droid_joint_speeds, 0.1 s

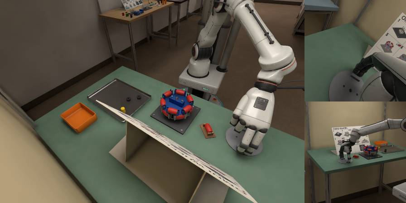R joints -39 18 92 -49 53 46, 623 365 28, 1 0 -100, 100 -3 1, 110, tips 21 0 176, 34 131 178, 9 133 178, -14 60 80, -31 60 73. Torso joints 299. Camera 1068 231 555, -59 -40 -71, -52 85 -5

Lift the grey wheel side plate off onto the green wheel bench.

[0.02, -0.14, -0.27, 0.02, 0.48, -0.37, 0.30, -0.001, 0.056, 0.000, 0.000, -0.055, 0.000, -0.010, -0.062, 0.003, 0.000, 0.000, 0.000, 0.000, 0.000, 0.000, 0.001]
